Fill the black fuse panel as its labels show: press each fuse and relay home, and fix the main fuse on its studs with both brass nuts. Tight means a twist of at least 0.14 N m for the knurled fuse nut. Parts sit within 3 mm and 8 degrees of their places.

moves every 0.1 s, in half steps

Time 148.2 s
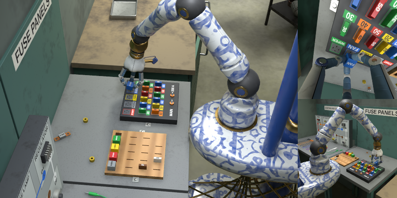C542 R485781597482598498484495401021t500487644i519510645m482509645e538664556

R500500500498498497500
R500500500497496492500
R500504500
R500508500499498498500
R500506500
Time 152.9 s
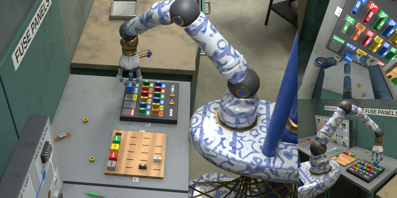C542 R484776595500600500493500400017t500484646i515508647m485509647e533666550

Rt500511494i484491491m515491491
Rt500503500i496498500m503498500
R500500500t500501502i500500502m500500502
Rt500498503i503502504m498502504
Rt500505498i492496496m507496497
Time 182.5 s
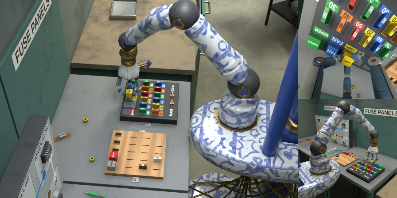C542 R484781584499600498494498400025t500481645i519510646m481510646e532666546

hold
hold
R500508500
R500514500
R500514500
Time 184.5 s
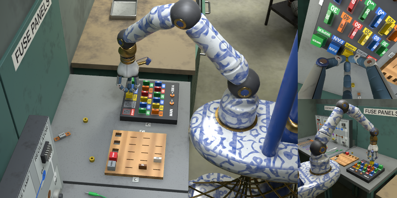C542 R483778584500600500493500400009t500486646i510506645m489506645e533665544

Rt500502502i500500502m501500502
Rt500505498i494496497m506496497
R502502499t500502500i499499500m502499500
R500504497
R500510497
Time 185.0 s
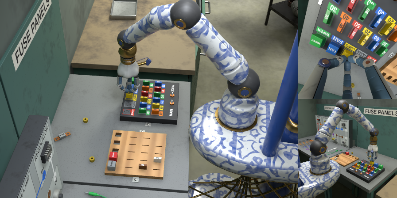C542 R483778583500600500493500400004t500489646i509505646m491505646e533665544

R500518500i501501501
R501524502
R500530500m499501501
R500530500i502502501
R502522499t500496502i503502502
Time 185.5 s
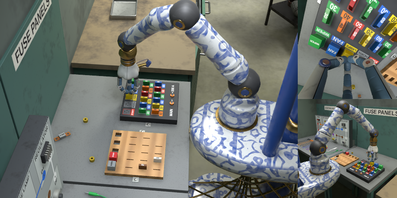C542 R483780584500600500493500400001t500492645i508504645m492505645e532666545

Rm497502502
Rt500495503
Ri504503503m496502503
Rt500494504
Ri505503503
R502514499t500493504m495503503
R502504499t500492504i506504504m495503504
R502494499
R500486500t500492503m495503503
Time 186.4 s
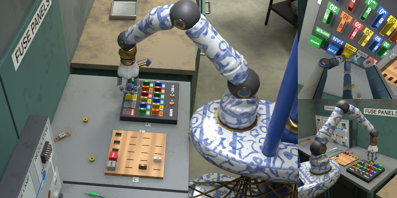C542 R484779584500600500493500400012t500485649i512507649m488507649e533665544

R499478491t500497501i501501500m498501501
R497474478t500503498i497498498m502499498e512486479
R494480453t500500498i501500498m498501498e511486467
R490488424t500494498i507503498m493504498e513486459
R487494406t500487499i512507499m488507499e512488455
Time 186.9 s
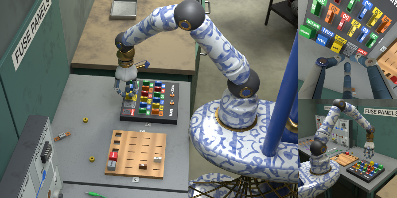C542 R482774571500600500493500400020t500481647i515508646m485509647e536662538

R487498399t500487500i512507500m488507500e511492453
R486500397e511494453
R486500394t500496500e509498454
R487500396i502501500e508500455
R486502394e505502455
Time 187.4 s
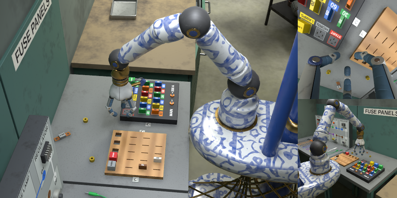C542 R478774543500600500493500400042t500471647i525514647m475515647e538661526

R485502396e503504456
R485500396e503508456
R485500396
R486500394
R486504402
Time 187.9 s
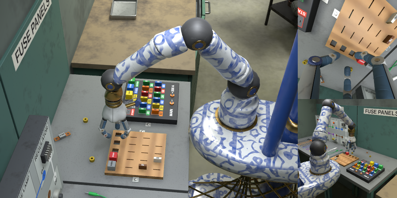C542 R474774515501600500493500400043t500471647i525515647m475515647e539663514

R487510406
R491520428
R493528456
R496528481
R498522494
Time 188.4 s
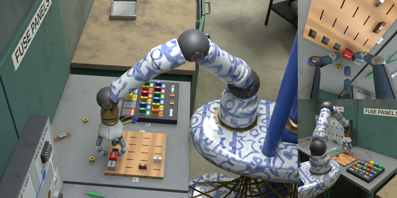C542 R472780501501600499493499400043t500471647i525515647m475515647e537668506

R500516500
R501510502
hold
R500502500
R500500500e501502492
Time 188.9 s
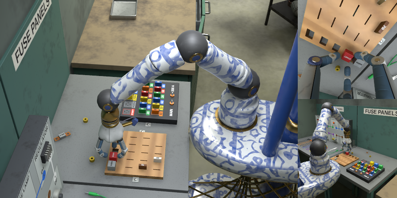C542 R472782501500600499493499400043t500471647i525515647m475515647e535669506

hold
hold
R500508500
R500514500501498502500
R500518500
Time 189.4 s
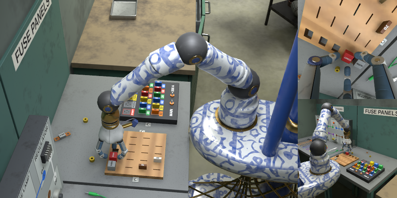C542 R472784501500600500494500400043t500471647i525515647m475515647e535670505

R500518500t500503500i497499500m503498500
R500516500t500505500i493496500m505497500
R500512500t500505500i496497500
Rt500505500i495497500m505497500
Rt500505500i495497500m505497500
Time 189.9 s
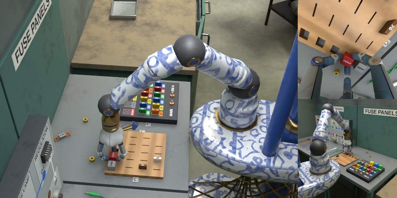C542 R472787501500600500494500400031t500477647i521511647m479512647e534672504

Rt500501499i498499499m502499499
Rt500504498i493497497m507496497
Rt500510495i486493492m515492492
Rt500514493i481490489m520489489
R500490500t500513494
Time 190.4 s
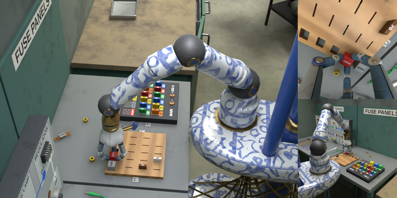C542 R472787501500600500494500400026t500480645i519510646m481510646e534672504

R501476502i482491491
R501456504m519491490
R501444512
R505452531
R509466557
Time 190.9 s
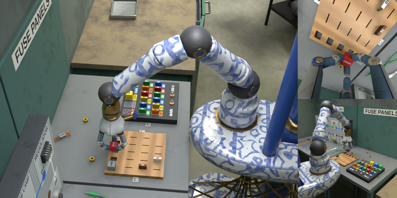C542 R473776506499600500494500400026t500480645i519510646m481510646e538666508

R511482585
R517492603e503484539
R518498612
R519500609
R517500610
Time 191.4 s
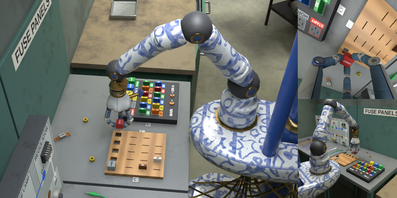C542 R477775534499600499494499400026t500480645i519510646m481510646e539661520

R516500609
R517500610
R517500603t500511495m520492490e491502539
R514506581502502499500
R508512553
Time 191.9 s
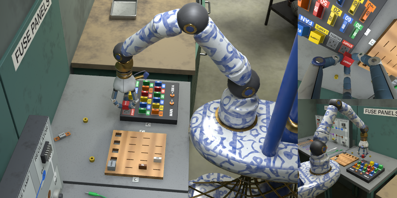C542 R481776559500600500493500400026t500480645i519510646m481510646e537661531

R504518527
R501520509500500500500
R500516500
R499510498
hold
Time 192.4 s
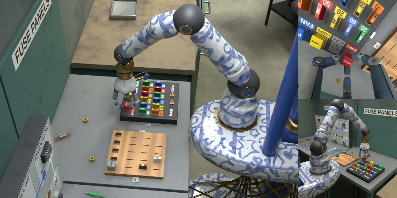C542 R481780562500600500493500400026t500480645i519510646m481510646e535663533

hold
hold
R502502499501500502500
R500504497501500504500i481492490m520493490
R500506497
R503506498500500503500
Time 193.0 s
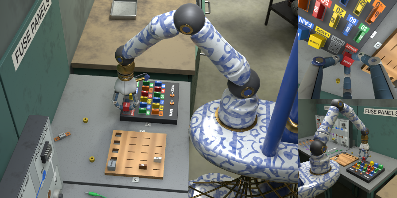C542 R481781561498600500493500400026t500480645i519510646m481510646e535663533

R500506497
R499506498
R500506500
R500506500
hold
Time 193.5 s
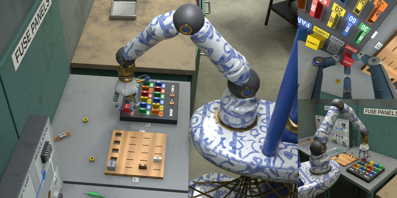C542 R482782561497600500493500400026t500480645i519510646m481511646e535663533

hold
hold
R501510502t500517492i471487483m528487483
R501516502t500523488i465484476m534483476
R501522504t500523487i465483475m534483475
R501526504t500522488
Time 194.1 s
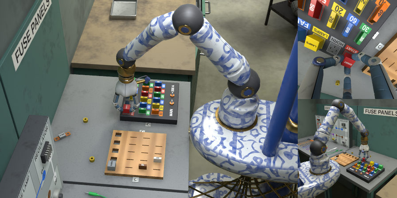C542 R482784562497600500493500400022t500484643i519510645m482510645e534664534

R501528502t500518490i465483474m535484475
R500530500t500518490i467482476m533482477
hold
R500522497
hold
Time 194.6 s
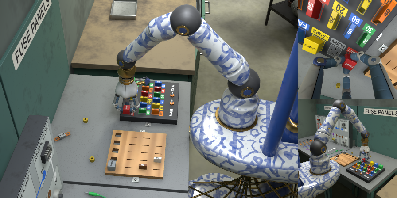C542 R482786562497600500493500400019t500486642i519506644m482506644e532665535

hold
R501508494
R501502494
R501500494
R500498497
R500498497
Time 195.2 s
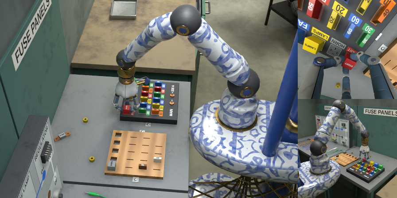C542 R482786562498600500493500400019t500485642i519506644m482506645e533665535

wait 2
Rt500510495i482492491m518492490
Rt500501500i499500500m501500500
Rt500499500i501500500m499500500
Rt500499500i501501500m499501500
R500500497t500499499i501501499m499501499
Rt500498499i501502499
Rm499502500
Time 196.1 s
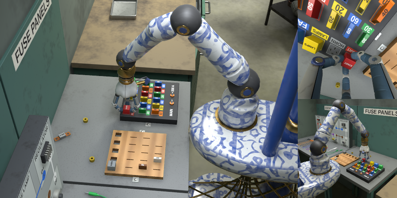C542 R482785562498600500493500400026t500482643i521507644m479506645e533664535

Ri501501500
Rm500501500
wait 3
R500494500
R500484500
R499470496
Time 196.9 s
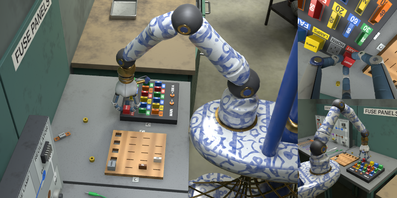C542 R482783562498600500493500400028t500481642i522508644m478508645e534664534

R499458488
R496456466t500495502i502503501m497503501
R490464438t500493503i503505502m496505501e521488461
R486478414t500492503i503505502m497506501e515494452
R484490401500500497500t500495502i502504501m498504501
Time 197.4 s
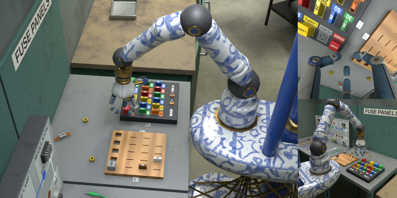C542 R479774547498600500493500400038t500473645i525512646m475513646e540660527

R486498397t500497502
R485500396t500498501
R483500394499498498500m499501500
R485500393i500501500
R485500396m500501500e500516451
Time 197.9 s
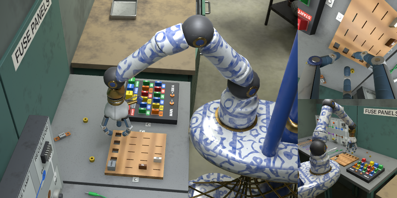C542 R475774518500600500494500400042t500471646i525514646m474514646e540662515

R483500394
R486504397499500498500
R485506400
R486514419
R492524447
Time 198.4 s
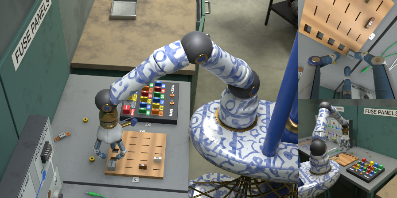C542 R471777493501600500494500400042t500471646i525515646m475515646e538668503

R496528473
R499524488
R500518497
R500510500
R500506503
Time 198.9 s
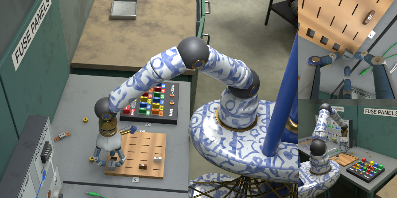C542 R471782491500600500494500400042t500471646i525515646m475515646e536671501

hold
hold
hold
R501506502500498500500
R501512502
R501518502
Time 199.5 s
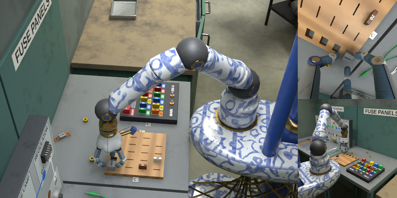C542 R471784491500600500494500400042t500471646i525515646m475515646e535672501

R500520500t500502500i498499500m502499500e496510491
R500516500t500508500i494496500m507496500
R500510500t500501500i499499500m501499500
R500506500t500506498i492496497m508495497
R500502500t500503500i497499500m503498500
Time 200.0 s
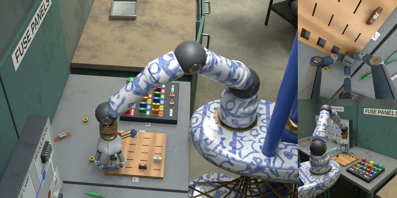C542 R471787491500600500495500400031t500476646i520512645m479511646e534674500

Ri497498501
Rt500502501i502502501m498502501
Rt500501499i497498498m504499498
R500498500t500507497i489494495m511494495
R500488500t500512494i482490491m518490491
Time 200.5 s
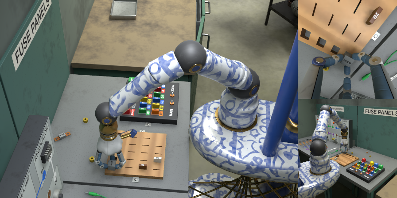C542 R471787491500600500495500400026t500480645i520510646m481510646e534674500

R500474500t500512494i482491491m518490491
R501452504m518492491
R501436509
R504438527t500508496i482492491
R506452547t500507497m518494491
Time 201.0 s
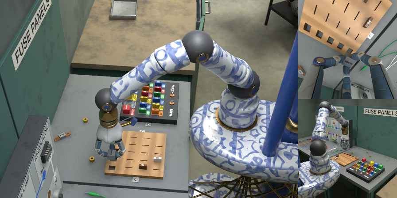C542 R472773495500600499495499400022t500484643i519509645m481508645e539667504

R510474576
R514490598i481493491e508478539
R514498610m518495491e505482541
R516498612e501484543
R516498612500502500500
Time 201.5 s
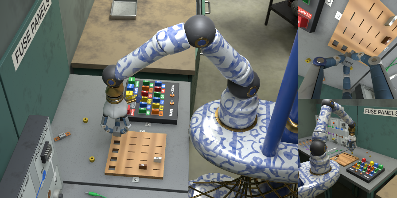C542 R475771522500600499494499400022t500484644i519509645m481508645e541661515

R517500613i481494491m519495491
R516500612
R516500612m519496491
R516500612
R516500612t500506497i480495490e489502537
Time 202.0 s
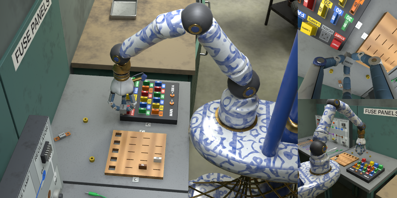C542 R480771553500600499494499400022t500484644i519509645m482509645e540659528

R516500609502502499500t500506498
R515506600m520496491
R510518576
R505530545
R501532519
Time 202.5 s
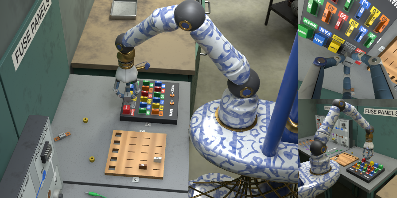C542 R482776573501600499493499400022t500484644i519509645m482509645e536662537

R502526506i479495490
R501516502
R499508498t500505497
R499504498t500505498i480495491
Rt500504498m521496490
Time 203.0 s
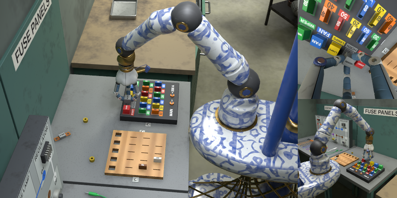C542 R482779573500600500493500400022t500484644i519510645m482509645e533664538

Ri480495490
Ri479494490
Ri479495490
R500504503493500500500
R499508506487498499500
R500510507m521497490
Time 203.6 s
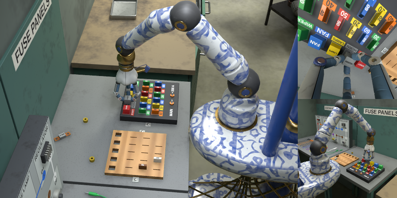C542 R482781574501600494494494400022t500484644i519510645m482509645e533665541

R501508502497500500500t500503499
R502506499
R500506500
hold
R500502500
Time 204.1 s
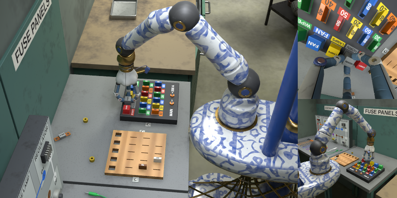C542 R482782574501600494493494400023t500484644i519510645m482509645e532666542

hold
Ri479496490
Rt500502499
R500508500
R500512500
R501512502
Ri485495493m516498493
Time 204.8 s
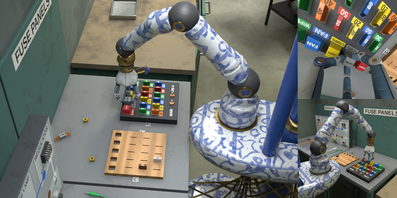C542 R482783574501600494493494400023t500484644i519510645m482509645e531666542

R500504500t500501500i494499498m506499498
R502500499t500499500i500500501m500500501
R502498496506500501500t500498500i501501500m499501500
R501496494511500502500t500498500i501501500m499501500
R501490494510500500500t500498500i501502500m499502500
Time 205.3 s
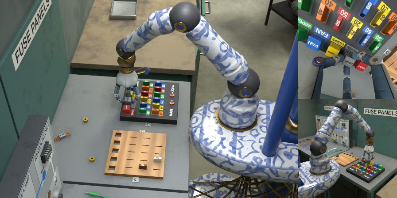C542 R482782573500600499493499400028t500481644i522510645m479510645e532665540

R499482496t500498502i501503501m499503501
R500478497t500499501i497500500m503500500
R500480497t500504499i491496497m509496497
R499488498t500511496i484491493m516491493
Rt500499501i501501501m499501501
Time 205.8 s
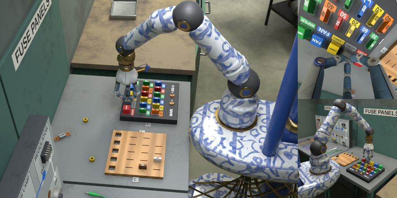C542 R482778572500600500493500400010t500487643i512507642m489506642e535663538

R500498500t500501502i501501503m499501503
Ri499499504m497502504
Rt500502501i494497502
Rt500504501i497498501m503498501
Ri497498500m503498500
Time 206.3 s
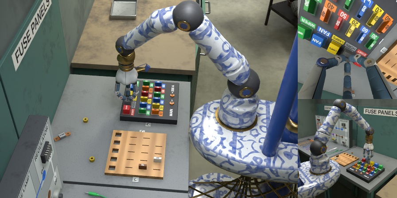C542 R482778572500600500493500400012t500487647i511507647m487508647e535663538

Rt500503500m504498500
R502504499500502500500t500505498i493496497m506496497
R502508499t500501500i499500500m501500500
R500514500m501500500
R498518501i502501501m499500501
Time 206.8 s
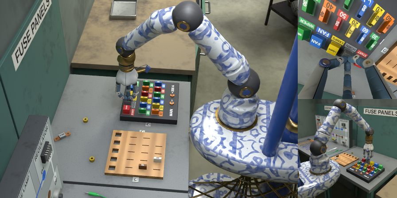C542 R483779573500600500492500400003t500491646i508505646m491506646e534663538

R500524500i502501501m500500501e486514498
R500530500t500497501
R500526500
R502524499t500496502i503502502m498500502
hold
Rt500495503
Rm497501503
Rt500495504i504503503
Rt500494504m496502503
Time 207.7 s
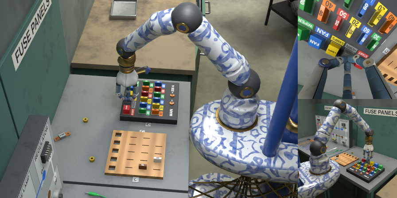C542 R482780573499600500492500400002t500491645i508504645m492505645e533664538

R500514500i504503503m496502503
R502504499t500493504i505503503m495502503
R500494500m495502503
R500484500t500493503i504503503
R488476494i500501500m499500500
